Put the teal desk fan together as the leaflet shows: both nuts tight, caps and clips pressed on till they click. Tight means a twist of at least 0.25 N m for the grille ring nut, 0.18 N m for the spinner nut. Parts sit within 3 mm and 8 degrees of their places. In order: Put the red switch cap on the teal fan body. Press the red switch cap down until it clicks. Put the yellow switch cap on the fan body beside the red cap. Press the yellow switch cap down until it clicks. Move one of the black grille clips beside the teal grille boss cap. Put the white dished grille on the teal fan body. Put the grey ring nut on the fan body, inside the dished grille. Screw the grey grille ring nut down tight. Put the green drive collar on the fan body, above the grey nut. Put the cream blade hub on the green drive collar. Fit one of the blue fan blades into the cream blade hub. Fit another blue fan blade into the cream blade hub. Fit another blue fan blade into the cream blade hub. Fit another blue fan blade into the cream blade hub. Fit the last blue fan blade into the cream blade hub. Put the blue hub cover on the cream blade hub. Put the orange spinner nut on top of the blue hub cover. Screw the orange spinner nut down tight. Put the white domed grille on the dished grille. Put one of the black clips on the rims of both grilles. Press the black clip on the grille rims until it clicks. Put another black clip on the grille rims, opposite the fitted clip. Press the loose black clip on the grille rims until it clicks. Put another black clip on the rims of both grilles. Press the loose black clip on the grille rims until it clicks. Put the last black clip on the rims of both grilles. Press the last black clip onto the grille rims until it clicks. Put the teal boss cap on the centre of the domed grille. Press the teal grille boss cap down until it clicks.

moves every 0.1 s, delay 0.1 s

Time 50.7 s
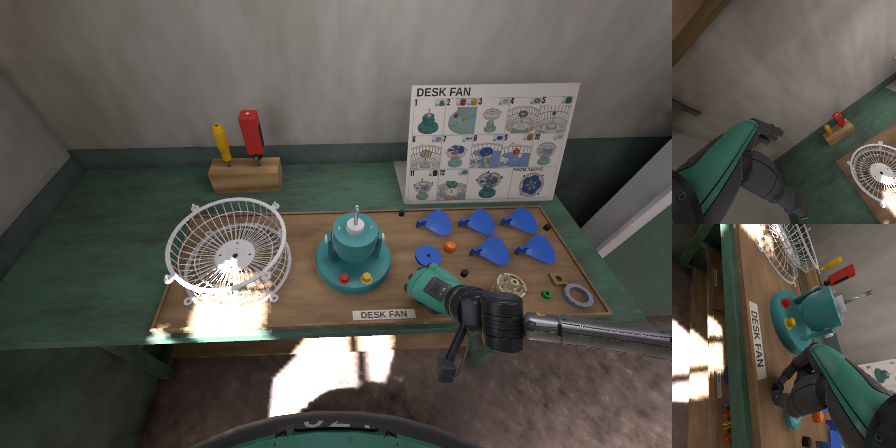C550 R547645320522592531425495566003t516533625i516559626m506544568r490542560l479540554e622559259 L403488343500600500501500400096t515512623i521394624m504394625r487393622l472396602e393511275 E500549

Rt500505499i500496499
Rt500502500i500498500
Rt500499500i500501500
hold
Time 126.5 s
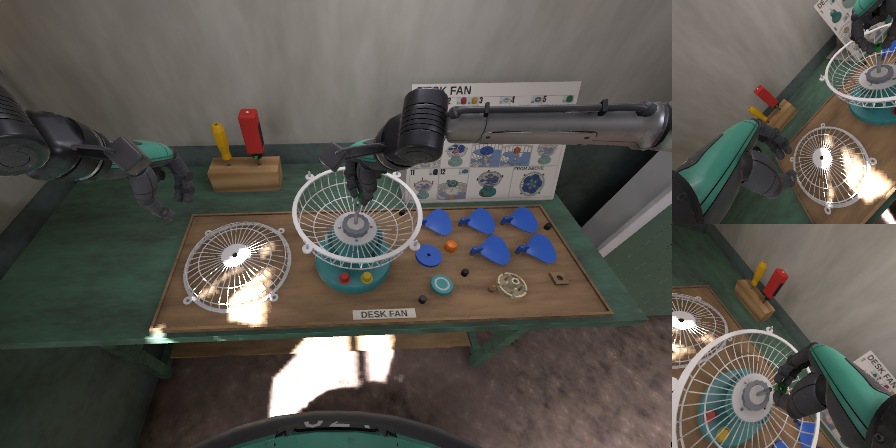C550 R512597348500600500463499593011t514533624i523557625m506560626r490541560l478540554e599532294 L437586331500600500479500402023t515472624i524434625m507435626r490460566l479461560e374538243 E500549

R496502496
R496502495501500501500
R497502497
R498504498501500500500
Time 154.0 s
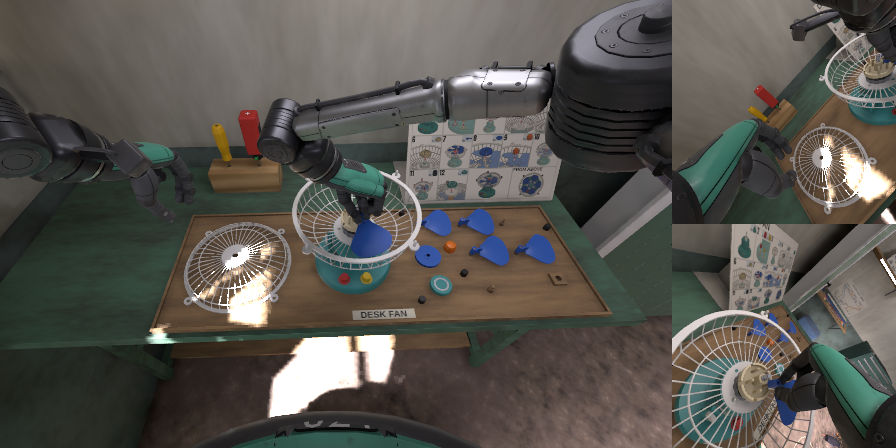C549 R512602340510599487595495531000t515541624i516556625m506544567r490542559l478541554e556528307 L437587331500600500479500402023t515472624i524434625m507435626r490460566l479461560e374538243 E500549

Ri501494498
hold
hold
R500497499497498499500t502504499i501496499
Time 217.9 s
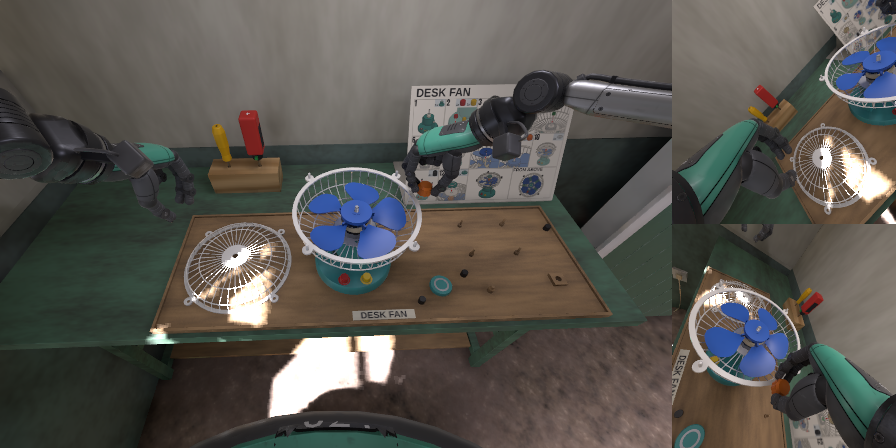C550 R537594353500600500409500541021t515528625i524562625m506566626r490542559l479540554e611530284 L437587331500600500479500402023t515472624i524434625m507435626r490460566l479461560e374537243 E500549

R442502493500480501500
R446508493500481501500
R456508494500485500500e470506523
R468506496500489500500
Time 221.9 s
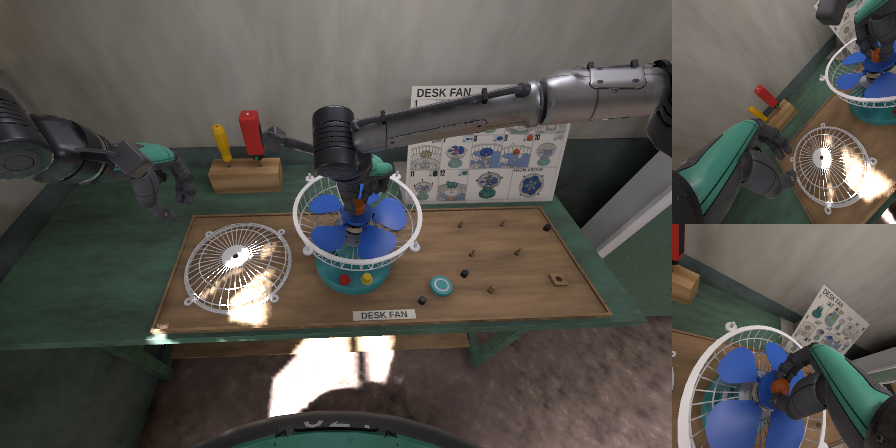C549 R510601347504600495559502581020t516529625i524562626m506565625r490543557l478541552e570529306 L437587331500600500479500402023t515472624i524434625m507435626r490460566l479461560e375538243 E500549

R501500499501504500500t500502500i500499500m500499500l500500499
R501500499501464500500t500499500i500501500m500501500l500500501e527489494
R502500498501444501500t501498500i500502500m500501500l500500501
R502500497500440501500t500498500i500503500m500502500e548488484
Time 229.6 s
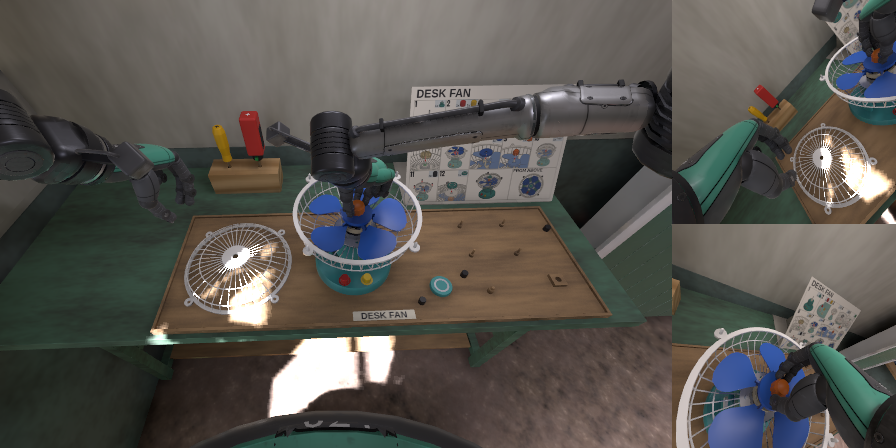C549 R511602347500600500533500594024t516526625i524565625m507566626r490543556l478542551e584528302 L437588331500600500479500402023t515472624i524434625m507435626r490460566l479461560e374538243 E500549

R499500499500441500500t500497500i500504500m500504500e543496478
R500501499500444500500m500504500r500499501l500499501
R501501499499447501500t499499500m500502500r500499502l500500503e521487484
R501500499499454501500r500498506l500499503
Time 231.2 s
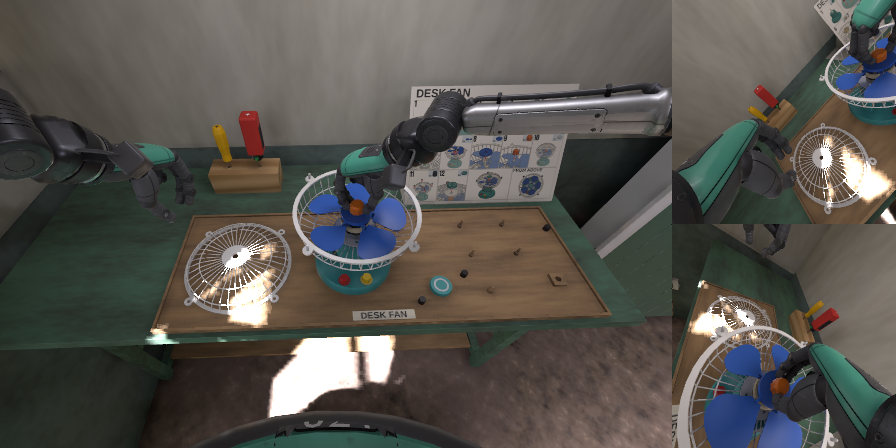C549 R511601346500600500421500561020t515529624i524565625m506565625r490540564l479539557e598522293 L437587331500600500479500402023t515472624i524434625m507435626r490460566l479461560e374538243 E500549

R499499500500541500500l500500498
R499499500501547501500r500500497l500500498
R500498500501552501500r500500497l500500498e474503516
R499498501501556500500
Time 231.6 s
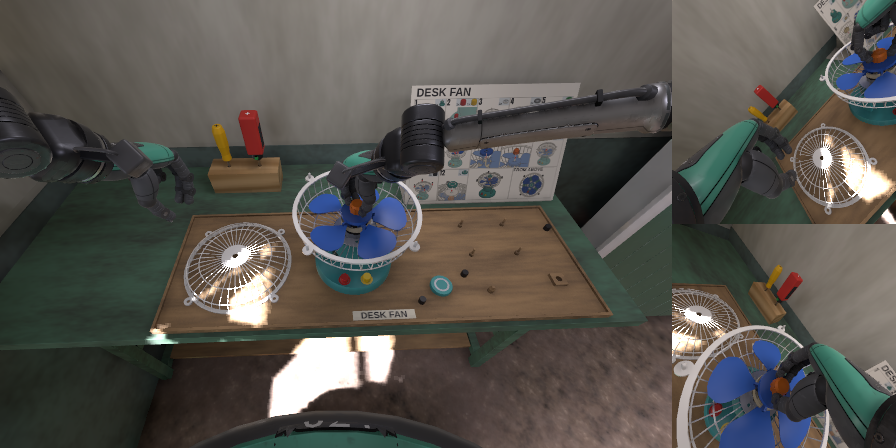C550 R511601346500600500468500595020t515529624i524564625m506565625r491540560l479540555e593523297 L437587331500600500479500402023t515472624i524434625m507435626r490460566l479461560e374538243 E500549

R499498501500559499500r500501497l500501498e455503522
R500498501500560499500
R500498501500560499500e451510517
R500498500501560499500i499495499l500501499
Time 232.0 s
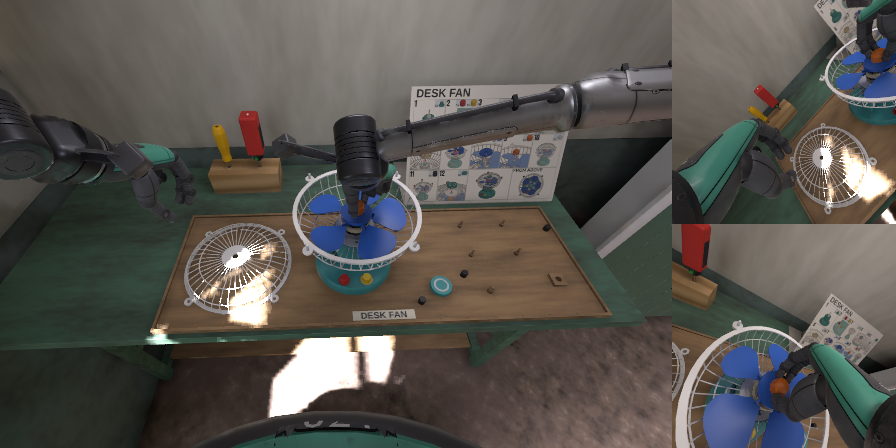C549 R511602346500600500547500588021t515528624i524564625m506564625r491541557l479541552e575527304 L437588331500600500479500402023t515472624i524434625m507435626r490460566l479461560e375538243 E500549

R500498500500531499500t501506499i500498500m500498500
R500498500499486499500t501500500i500501500m500501500l500500501e508495498
R501498500499453500500t501499500i500501500l500499501
R501499499499442500500t501499500i500502500m500502500e546485485
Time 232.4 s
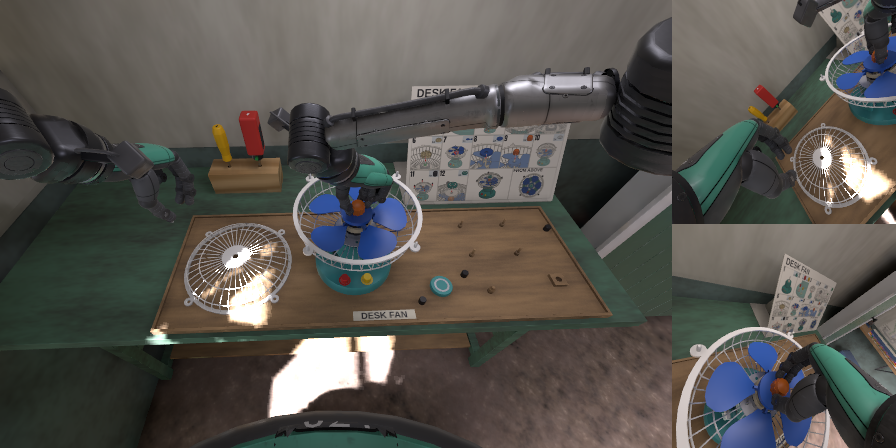C550 R511601346500600500563500577023t515527624i524564625m506566625r491541557l478541552e575526304 L437587331500600500479500402023t515472624i524434625m507435626r490460566l479461560e375538243 E500549

R501500498499441500500t499499500i500503500m500502500
R501500499499440500500t499498500i500503500m500503500e545493479
R501501499499442500500
R501500499500446500500r500500502l501500501e531494481
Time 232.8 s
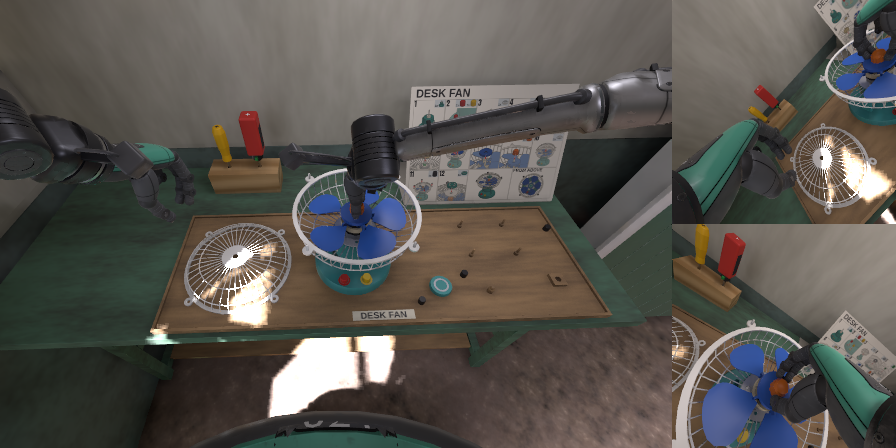C549 R511601346501600500486500599027t516525624i524567625m506568625r491541557l478540553e592523297 L437588331500600500479500402023t515472624i524434625m507435626r490460566l479461560e374538243 E500549

R501501498499451500500i500501500m500501500r500498503l501499503e517489487
R500500499499458501500i500502500r500499506l501498503
R500499501499464501500m500501500l500498503
R500500501500467501500t499501500i500501500m501500500r499501506l500500505
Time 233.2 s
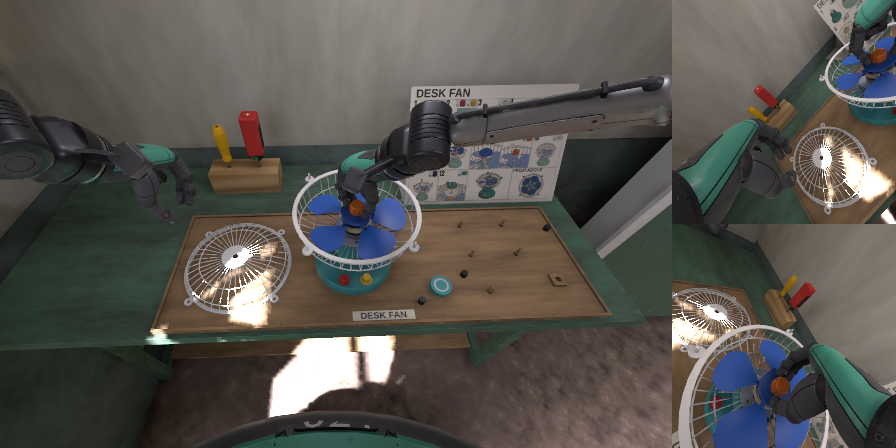C549 R511602346501600500429501570030t516524624i524569625m506569625r491539562l479539556e597520294 L437588331500600500479500402023t515472624i524434625m507435626r490460566l479461560e374538243 E500549

R500499502500466501500t499505500i500496500m500495500e509530500
R499499501499464501500m500495500e506545502
R500500500499462501500t500505500i500496500m500495500e501549503
R500498500500469502500t500499500i500496500m500500501
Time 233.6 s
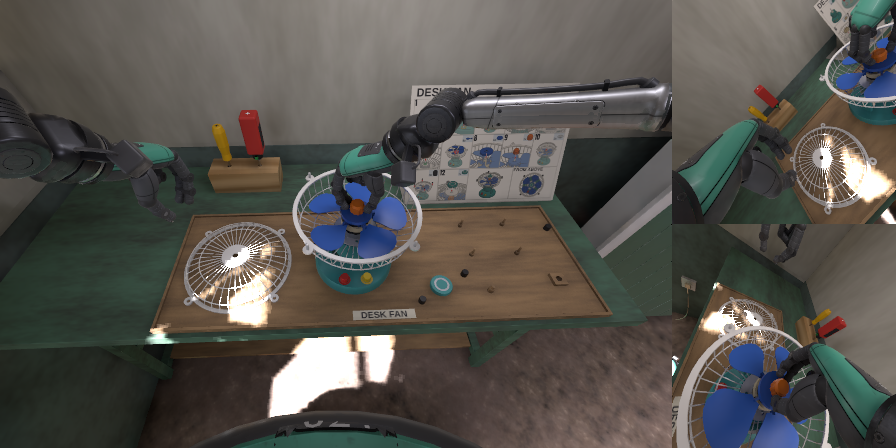C549 R511601346501600500404501529024t515527625i524566625m506566625r490540566l479539560e599534294 L437587331500600500479500402023t515472624i524434625m507435626r490460566l479461560e374537243 E500549

R499500499500483501500i500496501m500501500
Ri500495500e499507500
Rt500506499i500500499m500497499r500500499l500500499
Rt500510498i499499499m500495499r500500497l500500498
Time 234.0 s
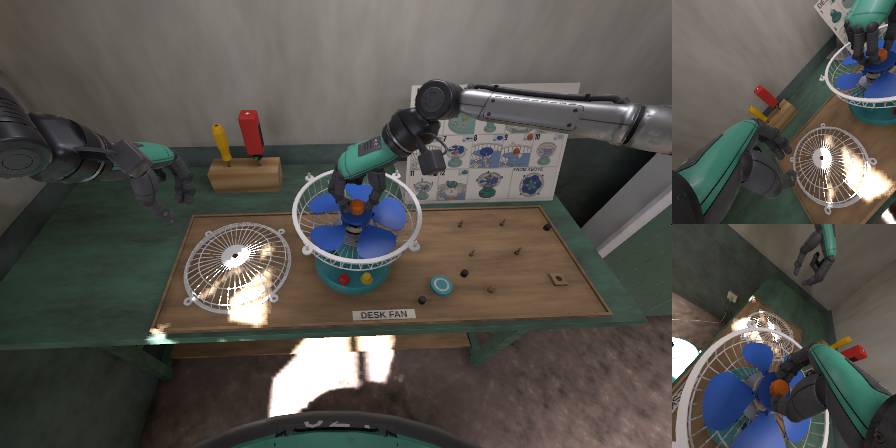C549 R511601346500600500400500507024t515525625i524562626m506566626r490540566l479539560e598539295 L437587331500600500479500402023t515472624i524434625m507435626r490460566l479461560e375538243 E500549

Rt500509498i499500499m500496499l501500497
Rr500500497
R500500501500503500500t500508498i500497499m500496498r500500497l501500497
R500500501500516500500t500509498m500495498r500500497e505488497
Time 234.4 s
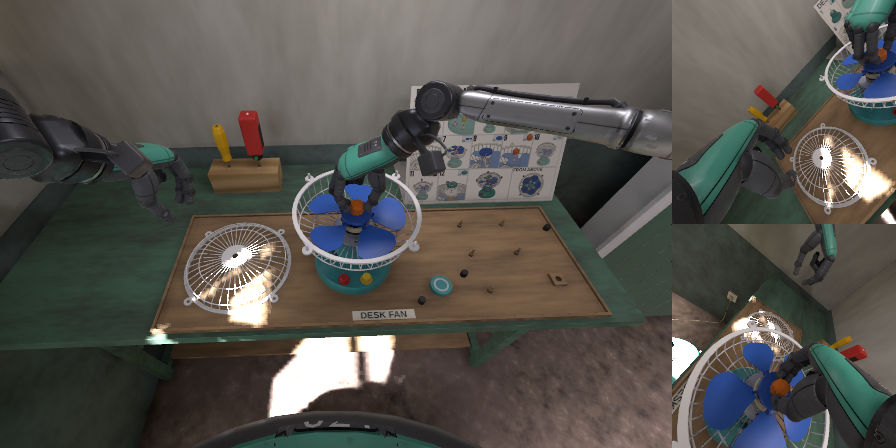C549 R511601346500600500400500508022t515527624i523564625m506565625r490540563l479539557e598539294 L437587331500600500479500402023t515472624i524434625m507435626r490460566l479461560e374538243 E500549

R500500501500530499500r500500497l500500498
R501500500500537499500r500500497l500500498
R501500500500538500500l500501498e504474496
R501500500500537501500t501510497i499496499m499494498r500501497l500501498
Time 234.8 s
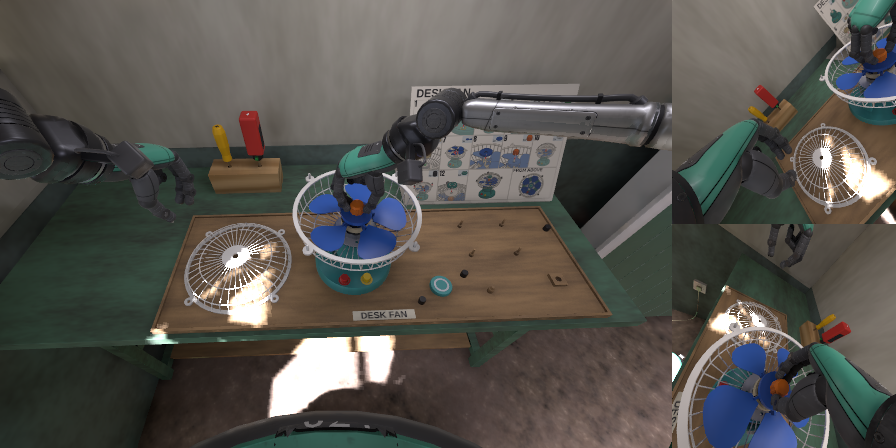C549 R511601346501600500411501546021t515528624i524563625m507565625r490540560l479539554e601530293 L437587331500600500479500402023t515472624i524434625m507435626r490460566l479461560e374538243 E500549

R500500500500536500500t501511497i499495499m499493498l500501498
R501500500500541500500e491496506
R501499501501547500500r500501499l500501499
R500499501501552500500m500492497l500501499
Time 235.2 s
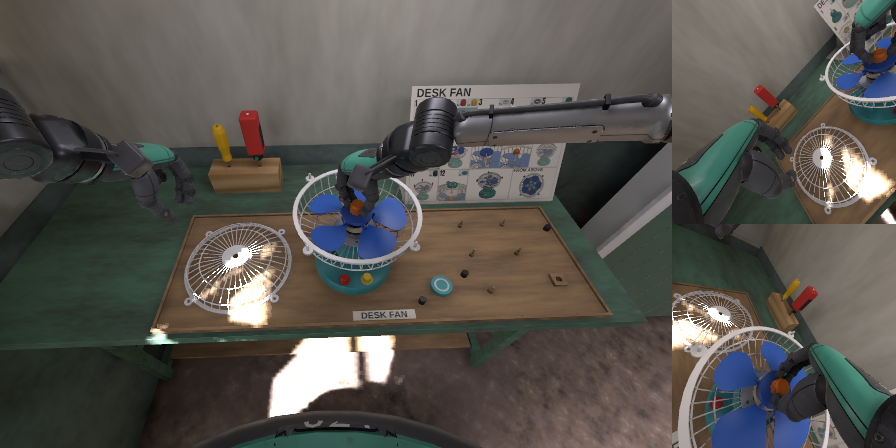C550 R511601346500600499448501586021t516529624i524564625m506565625r490541557l478541552e598527294 L437587331500600500479500402023t515472624i524434625m507435626r490460566l479461560e374538243 E500549

R500499501501556500500r500501499e467504520
R500499501501559500500
R501499500501560500500e453506521
R501499500500560500500
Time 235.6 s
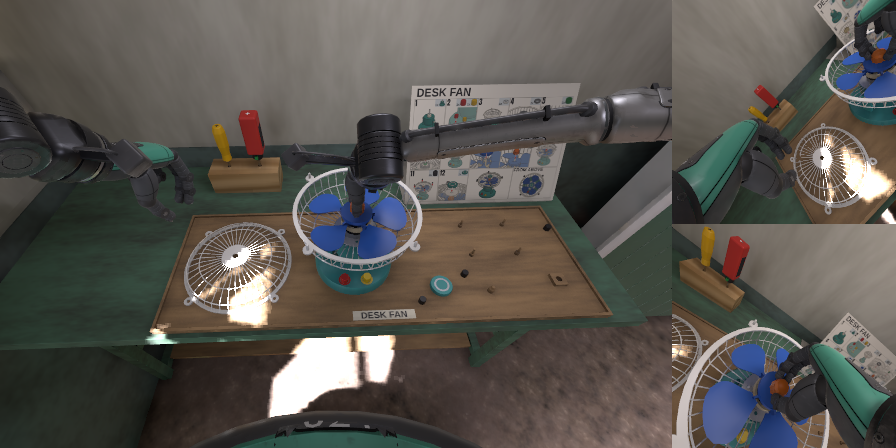C549 R511601346500600500525500597021t516528624i524563625m506565625r490542556l478542551e582530302 L437587331500600500479500402023t515472624i524434625m507435626r490460566l479461560e374538243 E500549

R501498500500559499500e452511514
R500499499500538499500t500506499i499498500m500496499
R500499499500494499500t500501500i500499500m500499500
R501499499499458500500t500499500i500501500m500501500e531489492
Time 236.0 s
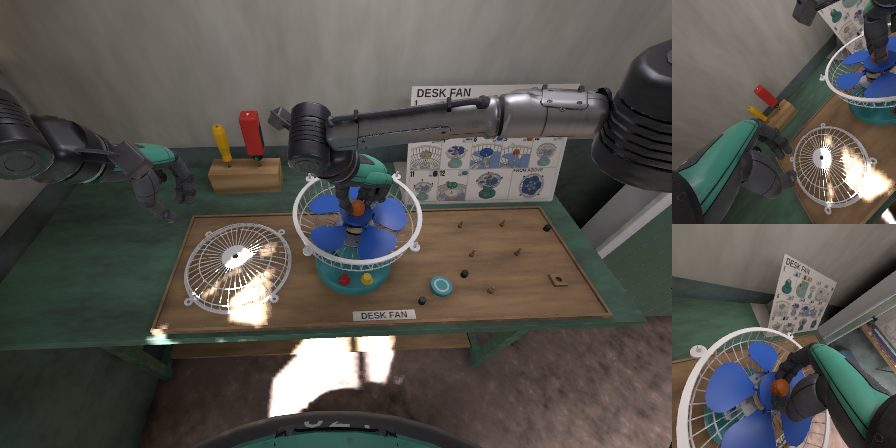C550 R511602346500600500577500563021t515528624i524563626m507565626r490542556l478542551e572533305 L437588331500600500479500402023t515472624i524434625m507435626r490460566l479461560e375538243 E500549

R502499498500443500500t500498500i500502500m500501500
R501499498500441500500t500498500i500503500m500502500e547489482
R500500499500440500500t500498500i500503500m500503500
R500500500499441500500i500503500m500503500e543494477
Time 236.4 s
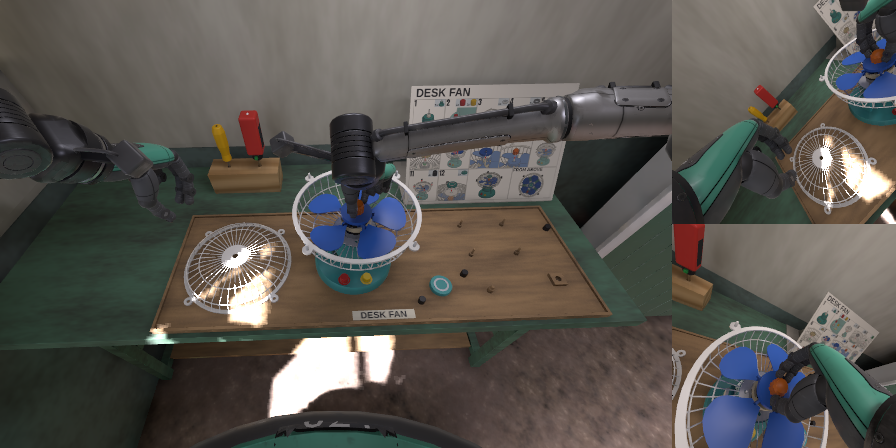C549 R511601346501600500511500599026t516525625i524566626m506567626r490542556l478542551e589528299 L437587331500600500479500402023t515472624i524434625m507435626r490460566l479461560e374538243 E500549

R500500499499444500500i500503500r500499501l500499501
R500500499499448501500t499499500r500499502e521488485 Le499498500
R501501499500454501500r500499506l501498505
R501499501500460501500r500499505l501499504
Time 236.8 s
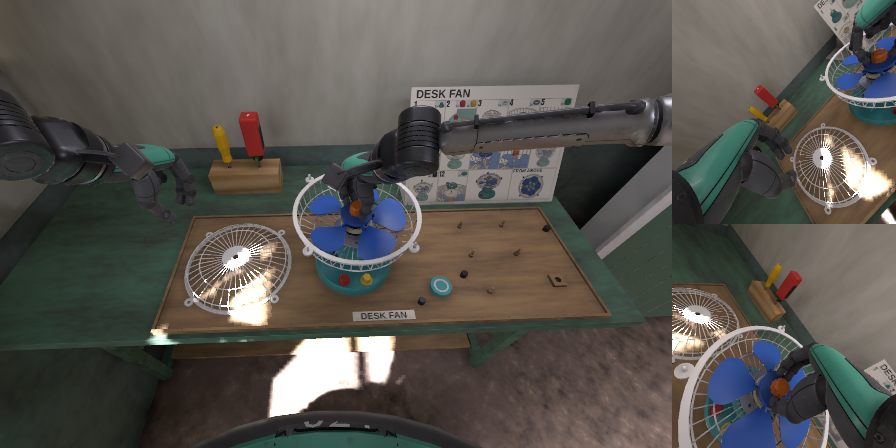C549 R511602346501600499439501579030t516524625i524569626m506569626r490541558l478541552e599525294 L437588331500600500479500402023t515472624i524434625m507435626r490460566l479461560e374538243 E500549

R501499501500464501500t499503500i500497500m500497500r500499507l501499507
R500499501500464501500t500506500i500494500m500494500
R500499501499463501500i500494500e501532502
R500499500499463501500t500505500i500494500m500494500
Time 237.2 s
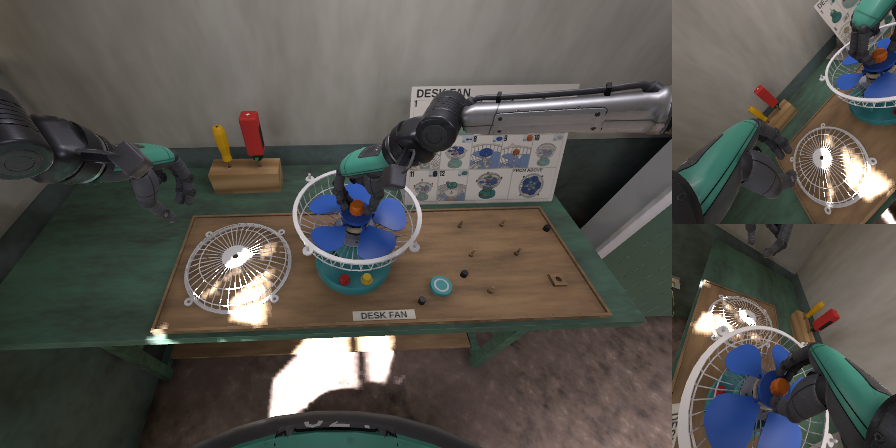C549 R511601346501600501408501539023t515527625i524566626m506566626r490540565l479539559e599531294 L437588331500600500479500402023t515472624i524434625m507435626r490460566l479461560e374538243 E500549

R500500500500481501500t499500499i500494499m500500499
R499500500501510500500t499504499i499497499m500496498e501491499
R500500500500531500500t500509498i499497499m500495498r500501499l500500498
R501499499500537500500t501512498i499497499r500500497
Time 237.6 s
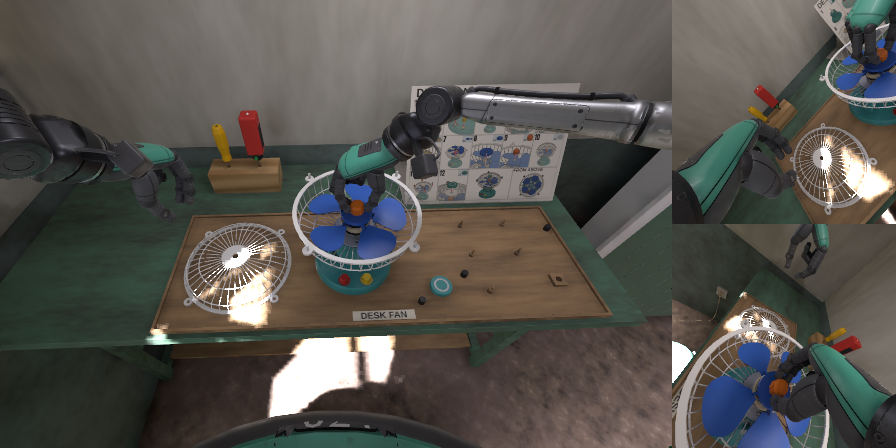C549 R511602346501600500404501529022t515526625i524562626m506564625r490540566l479539560e600532293 L437588331500600500479500402023t515472624i524434625m507435626r490460566l479461560e374537243 E500549

R501500499501536500500t502512497m500495498l501500497e498471498
R501500500501535500500t502512497i499494498m499493497r500500497
R500500500500536500500m499492497r500500497l501501497
R500499500500541500500t502511497r500500497
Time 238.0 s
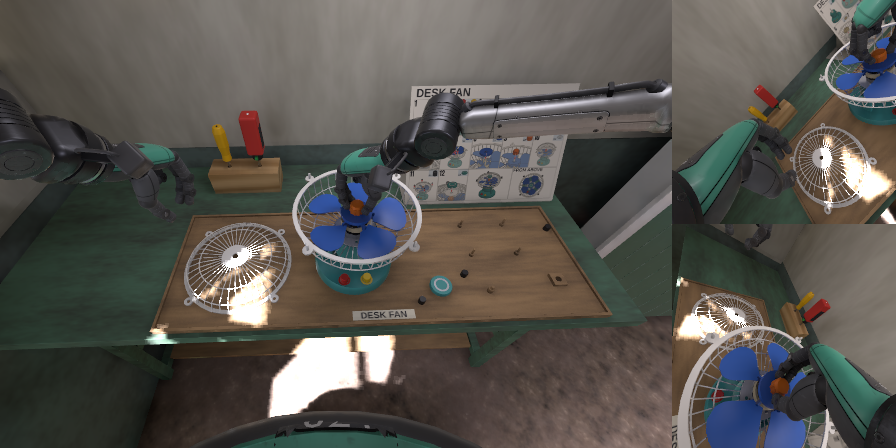C550 R511601346500600500430500571020t515529624i524563626m506565626r490540562l479539557e599523293 L437587331500600500479500402023t515472624i524434625m507435626r490460566l479461560e374537243 E500549

R500499500501547500500r500500497l500500498
R500499500501552500500r500500497l500500498e473503517
R500499501501556500500
R500499501501559500500r499501498l500501498e455503522
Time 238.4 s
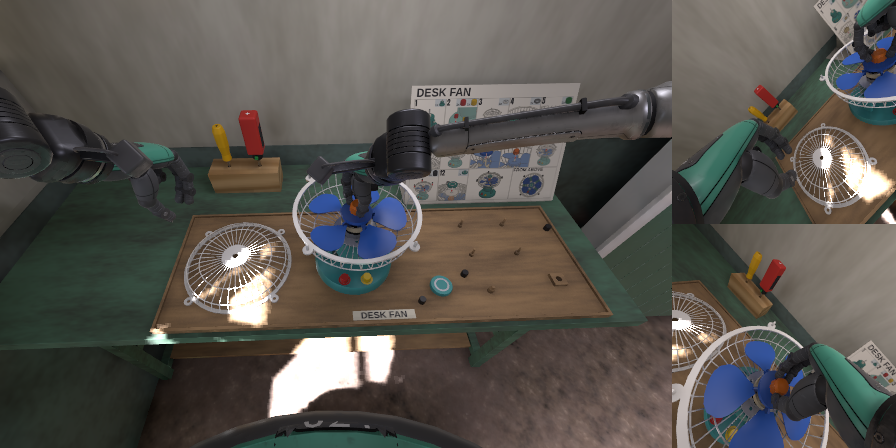C549 R511601346500600499489501599020t516529624i524564626m506564626r491540559l479540554e589526299 L437587331500600500479500402023t515472624i524434625m507435626r490460566l479461560e374537243 E500549

R500499500501560500500
R500498500500560500500e450510517
R500498500500558500500t501511497m500495498r500501499l500501499
R500498500500526499500t500505499i499498499m500498499
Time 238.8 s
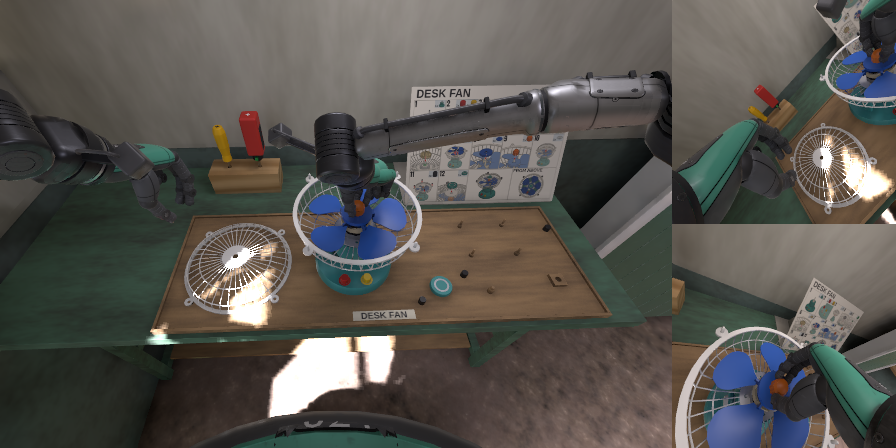C549 R511601346499600500567500575020t516528624i524563625m506564626r490541557l478541552e571530306 L437588331500600500479500402023t515472624i524434625m507435626r490460566l479461560e375538243 E500549

R500499499499482499500t501500500i500501500m500501500r500500501l500500501e511494497
R501499499499451500500t501499500i500501500r500499501l500499501
R501499499500442500500t500498500i500502500m500502500e547486486
R500500499500441500500t499498500i500502500m500502500
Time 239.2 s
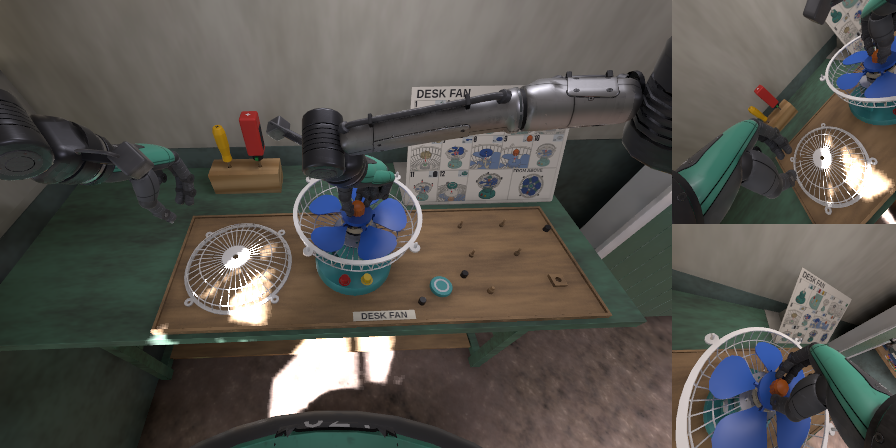C549 R511602347500600500544500590024t517526625i524564626m506565626r490541558l478541553e581527303 L437588331500600500479500402023t515472624i524434625m507435626r490460566l479461560e375538243 E500549

R500500499499441500500t499497500i500504500m500504500e544495479
R500500499499443500500i500505500m500504500r500500503l501499502
R500500499499446500500t499499500r500500504l501498503e528492482
R501502498499451501500i500502500r500499504l501499505e516487487
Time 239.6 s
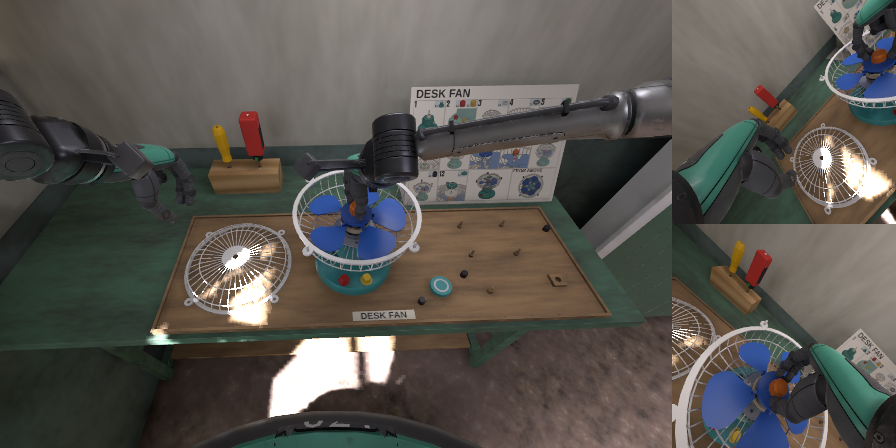C549 R511602346501600500466500594031t516523625i524569625m506569626r490540559l478540554e596525295 L437588331500600500479500402023t515472624i524434625m507435626r490460566l479461560e374538243 E500549

R501500500499458501500m501500500r500500502
R501499501499464501500r500500502l500500503
R500499502500466501500t500503500i500498500m500497500r500501504l500500502
R499500501499465501500t500506500i500495500m500494500l500500502e506528501 Le501500500
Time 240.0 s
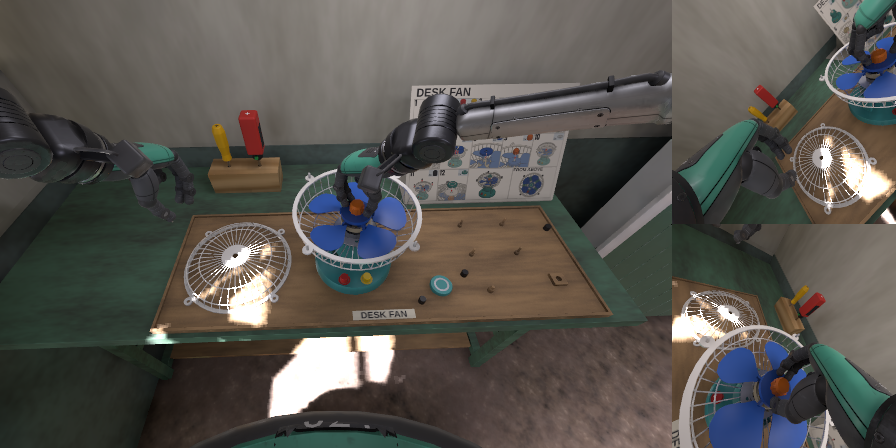C549 R511601346501600500420501560031t515524625i524570625m506570626r490540563l479539558e598522293 L437587331500600500479500402023t515472624i524434625m507435626r490460566l479461560e374537243 E500549

R499499501499464501500t500506500i500495500m500494500e503542503
R500499500499463501500t500501500i500494500m500494500e498546504
R500499500500472502500i500494500m500499499
R499500499500486501500i500494500
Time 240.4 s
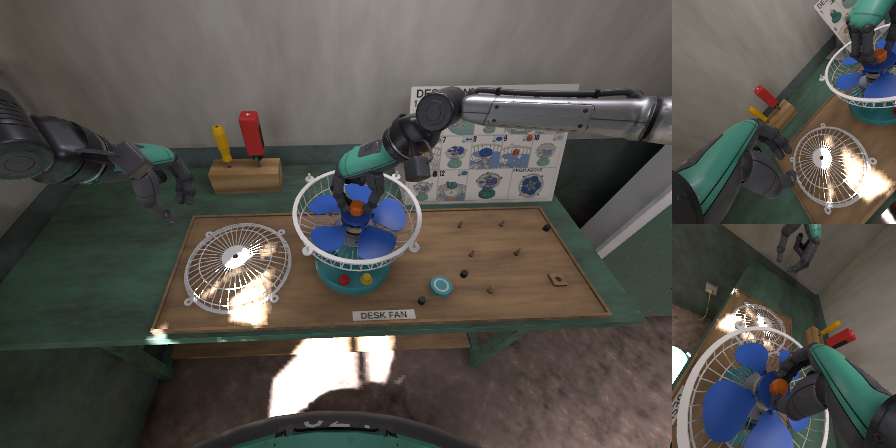C549 R511601346500600500401500514023t515527625i524564626m506564626r490540566l479539560e598538295 L437587331500600500479500402023t515472624i524434625m507435626r490460566l479461560e374538243 E500549

Rt500504499i499499500m500497499
Rt500509498i499498499m500495499r500500499l500500499
Rt500511498m500495499r500500497l501500497
Ri499497498m500495498
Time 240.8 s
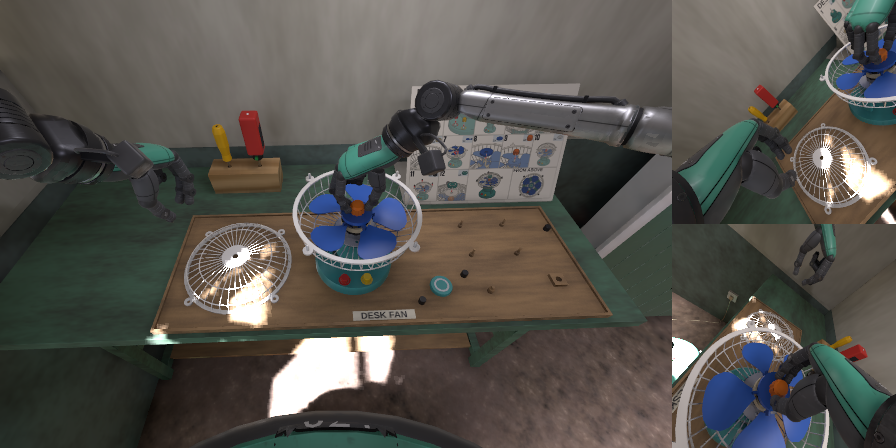C549 R511601346500600500400500508021t515527625i524563626m506564626r490540566l479539559e598538295 L437587331500600500479500402023t515472624i524434625m507435626r490460566l479461560e374538243 E500549

Rt501510498i499496499m500494498r500500497
R501501499r500500497l500500497
hold
Rt501510497r500500497
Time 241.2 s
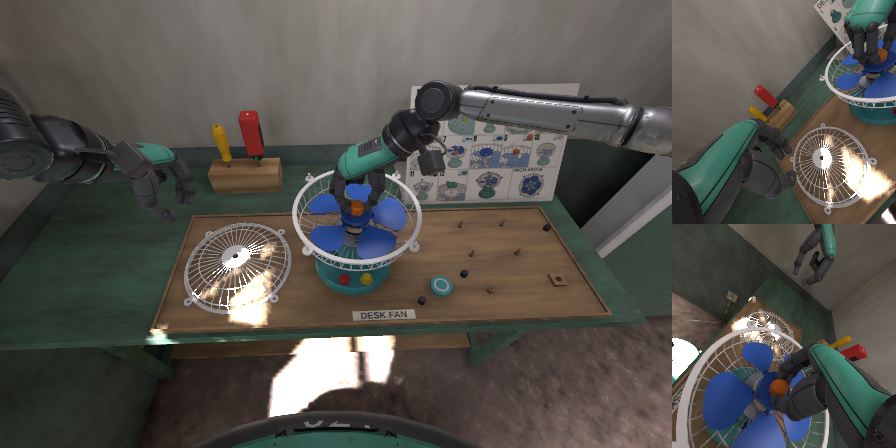C549 R511601346500600500400500508021t515527625i523563626m506564626r490540562l479539556e598538295 L437587331500600500479500402023t515472624i524434625m507435626r490460566l479461560e374538243 E500549

Rt501512497i500495498r500500497l501501498
Rm500493497l501501498
R500501500500504500500t501513496r500501497l500501498
R500501500500518500500t501513497l500501498
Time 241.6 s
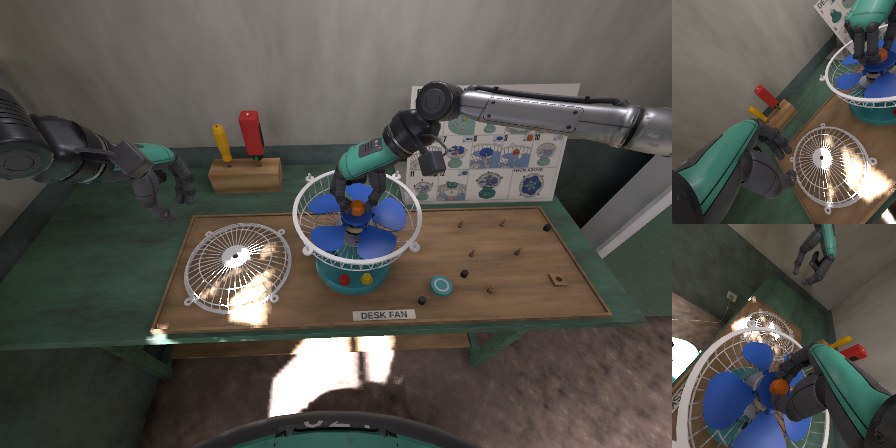C549 R511601346500600500400500510020t515528625i524562625m506563625r491541558l479540553e598538294 L437587331500600500479500402023t515472624i524434625m507435626r490460566l479461560e374538243 E500549

R501501500500532499500e510480493
R501500499500539500500m499493498r499501499l500501499
R501500499500538500500e502472497
R501501499501537500500
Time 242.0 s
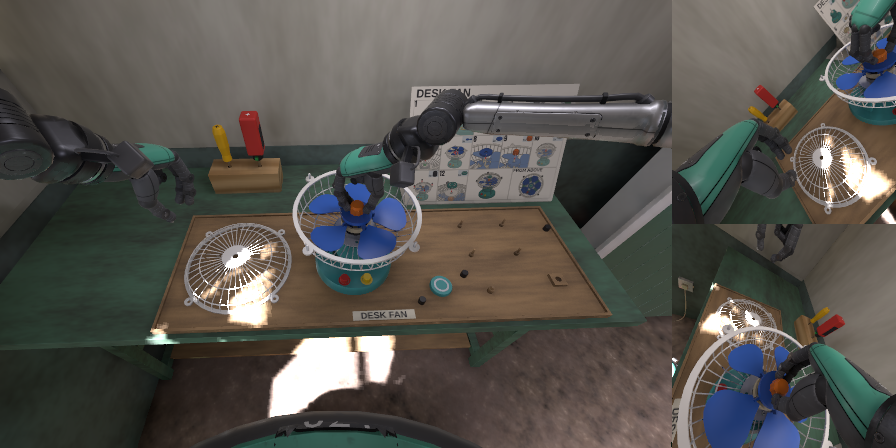C549 R511601346500600500416500554020t514529624i524563625m506565626r490542556l479541551e601530293 L437588331500600500479500402023t515472624i524434625m507435626r490460566l479461560e374538243 E500549

R501501500501537500500t502511497i498494498m500491497r500502499
R501501500500542500500
R500500500500547500500e485502511
R500500500501553500500
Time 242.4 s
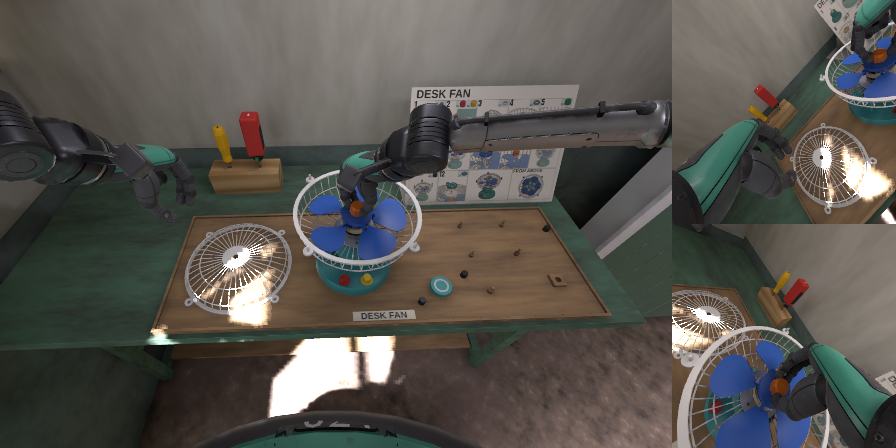C549 R511602346500600499459501591020t515529624i524564625m506565626r490543556l478542551e597528295 L437588331500600500479500402023t515472624i524434625m507435626r490460566l479461560e374538243 E500549

R500500500501557499500e465502521
R500500500501559499500
R500500500501560499500e452506521
R500499500500560500500
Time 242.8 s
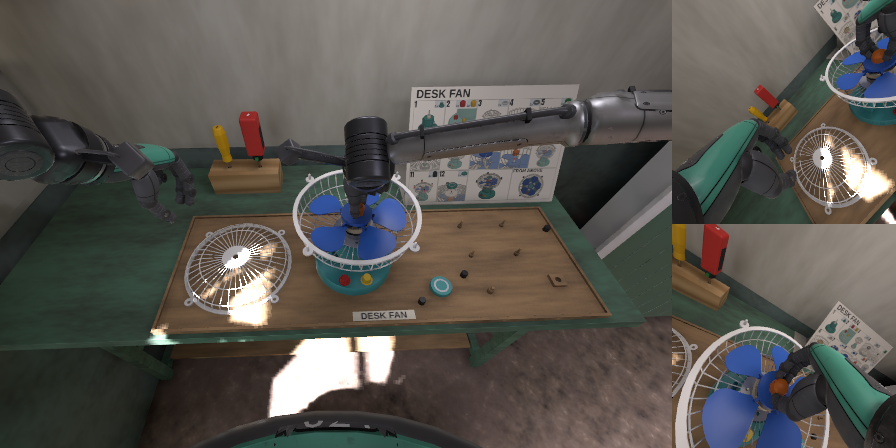C549 R511602346499600500538500592020t516528624i524563625m506564626r490543556l478542551e582531303 L437588331500600500479500402023t515472624i524434625m507435626r490460566l479461560e375538243 E500549

R500499500500559499500i499494499m500493498
R500500499500531499500t500506499i500497500m500497499
R500500499500486499500t500501500i500501500m500501500e508494498
R501500499500453500500t501499500
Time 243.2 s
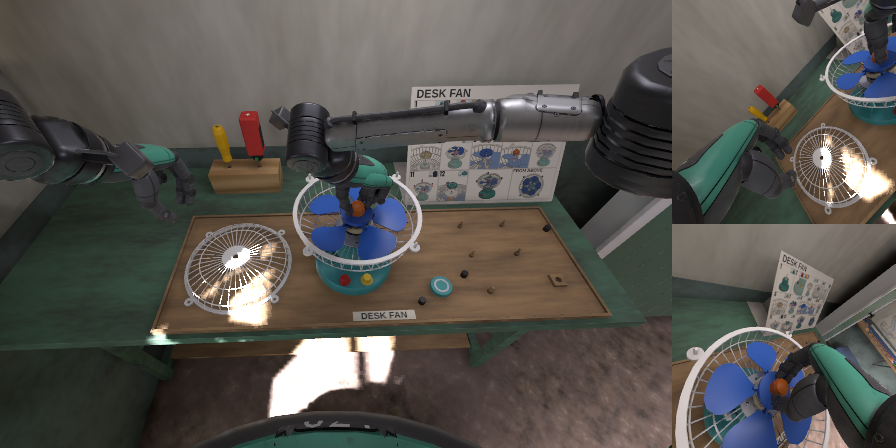C550 R511602346500600500570500571021t515527625i524563626m506564626r490543556l478542551e573533305 L437588331500600500479500402023t515472624i524434625m507435626r490460566l479461560e375538243 E500549

R501501499500442500500t501498500i500502500m500501500e546486485
R501501499499440500500t500498500i500502500m500502500
R500501499499440499500t499497500i500503500m500504500e544493479
R500501499500442500500i500504500
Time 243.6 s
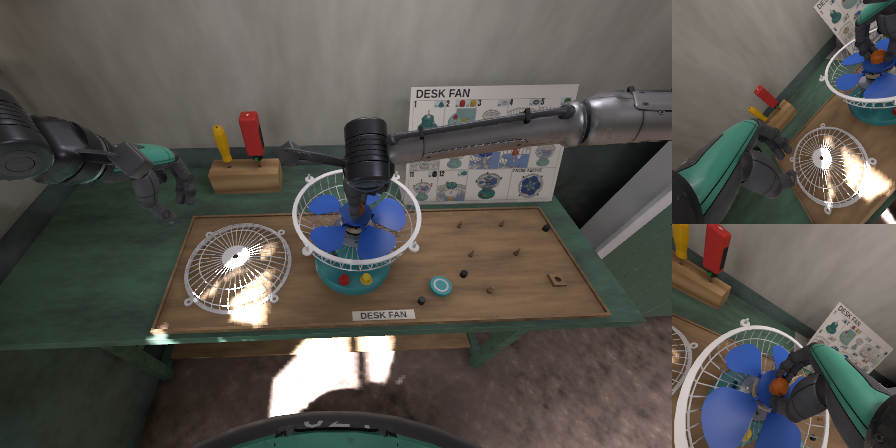C549 R511602346501600499496501600027t516525625i524567625m506567626r490543556l478542551e590529299 L437588331500600500479500402023t515472624i524434625m507435626r490460566l479461560e374538243 E500549

R499500499500445501500e530492482
R500499499500450501500i500501500m500502500r500499502l500499501
R501499500500457501500r500498504l500499503e509488492 Le499498500
R501500501499462501500r500499503l500499503
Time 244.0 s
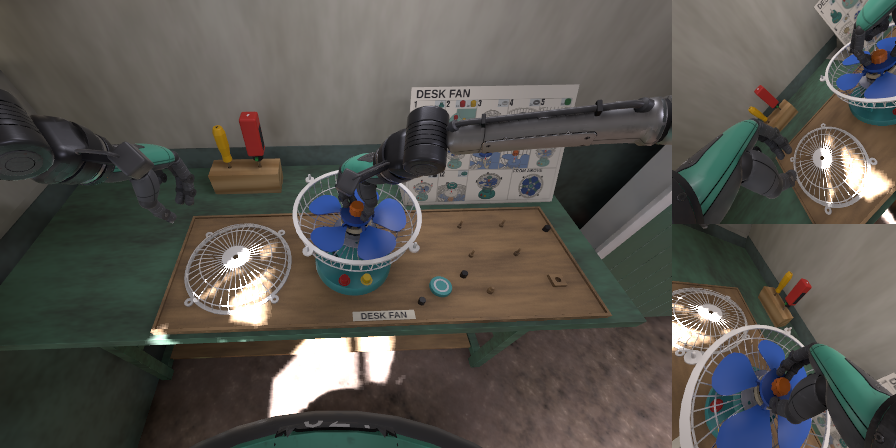C549 R511603346501600500432501573031t516523625i524569626m506570626r490542558l478541552e599526293 L437588331500600500479500402023t515472624i524434625m507435626r490460566l479461560e374538243 E500549

R500499502499465501500t499504500i500497500m500496500r500498508l501498507
R500499502500465501500t499506500i500494500m500494500
R500499501500464501500t500506500m500494500r500499506
R500499501500463501500t500506500i500494500m500498499
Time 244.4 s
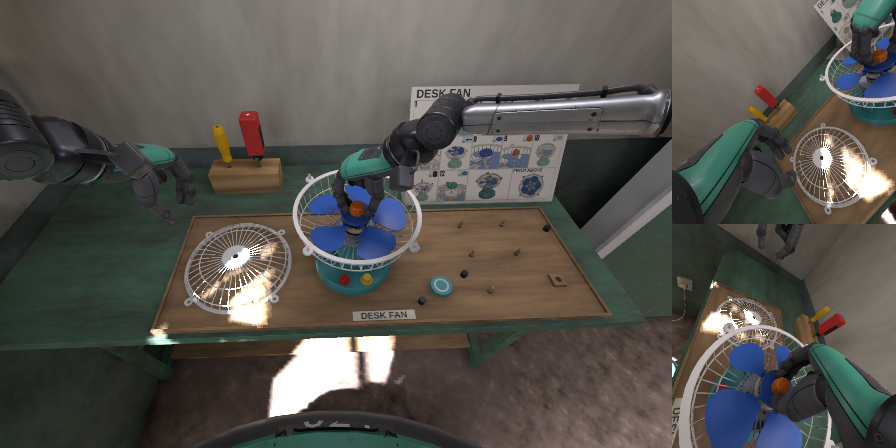C549 R511602346501600500405500532023t515527625i524565626m506566626r490540565l479539559e599530294 L437588331500600500479500402023t515472624i524434625m507435626r490460566l479461560e374538243 E500549

R499499500500482501500t500503499i499498499m500497498
R500500499500511500500t500507498i499497499m500496498r500500498l500501499e502486498
R501500500500530499500t500512496i499496498m500494498r500500497l500500497
R501500500501535500500t501513496l501500497e499464496
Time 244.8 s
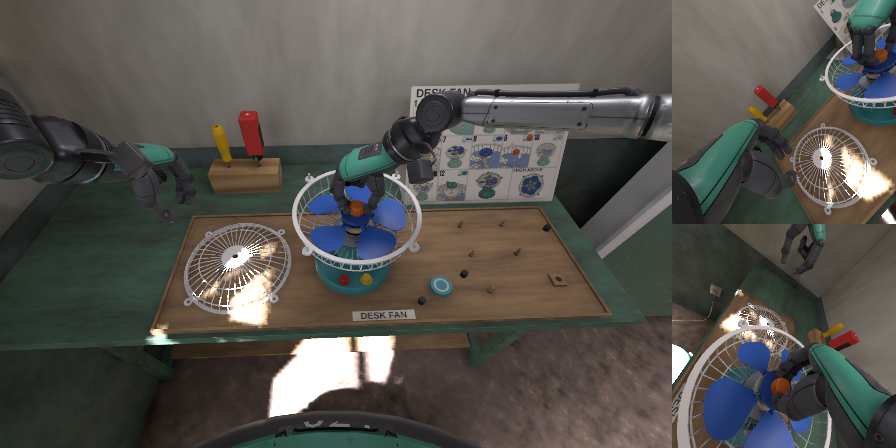C550 R511602346501600500406501534021t515529624i524564625m506565625r490540564l479539558e599528294 L437587331500600500479500402023t515472624i524434625m507435626r490460566l479461560e374537243 E500549

R501500499501534500500t501511497i499494498r500500497l501501497e497476498
R500499500500533500500r500500497l501501498
R500500500500534500500m500493498l500500498
R500499500500539500500r500500497l500500498
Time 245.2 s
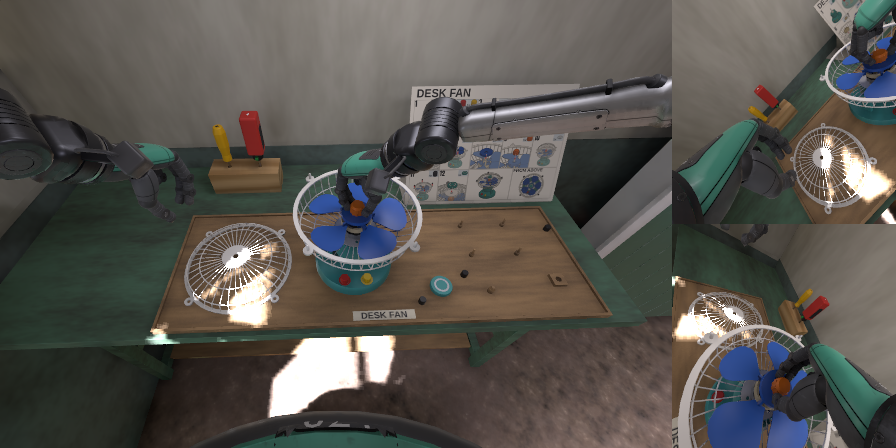C549 R511602346501600500432501573020t515529624i524564625m507566626r490540561l479540555e597521293 L437587331500600500479500402023t515472624i524434625m507435626r490460566l479461560e374537243 E500549

R500499500501545501500
R500499501501551500500r500501497l500501498
R500499501501555500500e468505519
R500499501501558500500
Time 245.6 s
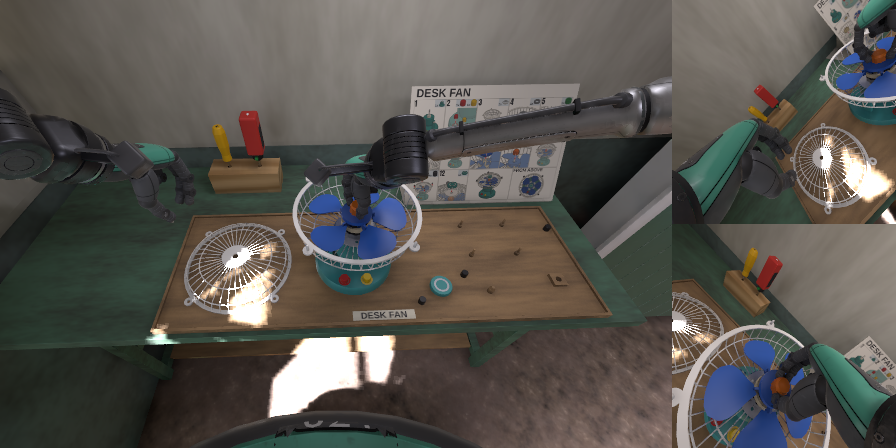C549 R511602346500600500494500600020t515529624i524564625m507565626r490541558l479540552e589524299 L437587331500600500479500402023t515472624i524434625m507435626r490460566l479461560e374537243 E500549

R501498501501559500500r499501498l500501499e454505519
R501498500500560500500
R501498500500560500500e452514514
R501498500500539499500t500507499i500497500m500497499
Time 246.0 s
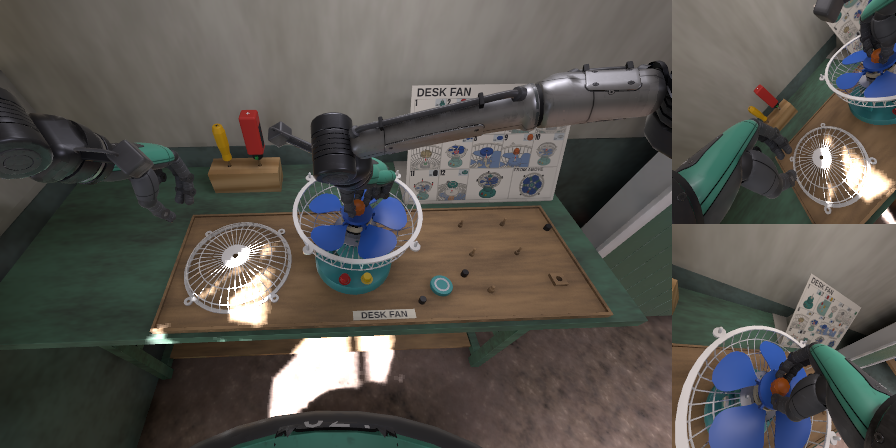C550 R511602346499600500570500571021t515528624i524564625m507565626r490542557l478541551e571528305 L437587331500600500479500402023t515472624i524434625m507435626r490460566l479461560e375537243 E500549

R501498499500494499500t500501500i500499500m500499500r500500501
R501499499499458500500t501499500i500501500m500501500e531487492
R502499499500443500500t501499500i500502500m500502500
R501499499500440500500t500498500i500503500m500503500e547488482
